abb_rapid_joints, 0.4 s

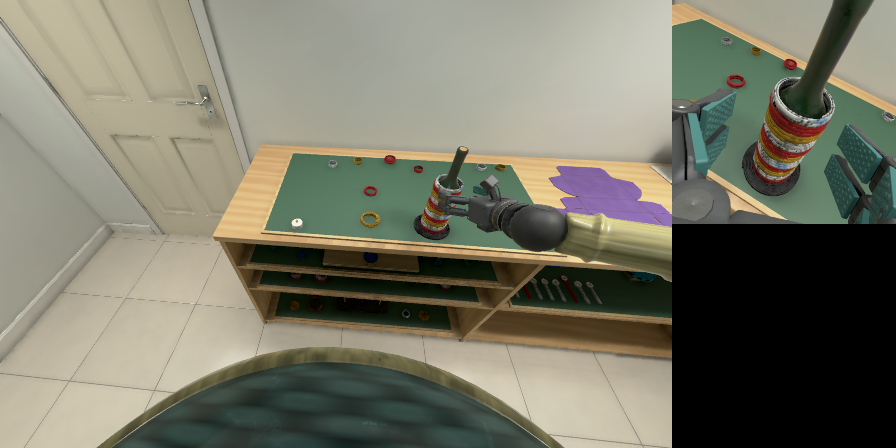R joints 129 74 38 138 19 41 84, 670 -280 221, 85 26 -46, 29 -96 0, 90. Torso joints 660. Base. Camera 127 4 687, 67 6 -74, 8 -100 0
MoveAbsJ [129.1,74.5,37.8,138.4,18.6,41.2,83.9], vmax, fine, tool0;
g_MoveTo 90.4;
Set_torso [660.3];
Set_base [0.0,0.0,0.0];

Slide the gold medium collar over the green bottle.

MoveAbsJ [115.1,60.5,44.4,140.4,7.8,57.0,102.0], vmax, fine, tool0;
g_MoveTo 90.5;
Set_base [-0.2,0.0,-0.1];
